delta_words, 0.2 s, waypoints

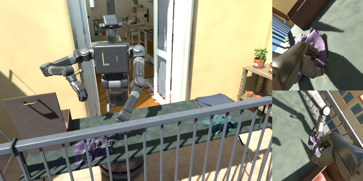R -413 621 1243, 0 100 0, 79 0 -61, 29, tips 15 25 124, 21 69 125, 4 69 125, -12 69 122, -28 71 109. L -208 855 1066, 0 100 0, 100 0 -1, 48, tips 15 -15 124, 21 -79 125, 4 -78 125, -12 -79 122, -28 -82 110. Base. Camera 1623, -2 42 91, 100 4 0

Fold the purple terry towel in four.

R right 0 close 1t500499500i500500500m500500500r500500500l500499500 L down 4 tipaway 0 open 1t500500500i500500500m501499500r500500500l500500500 B500500500
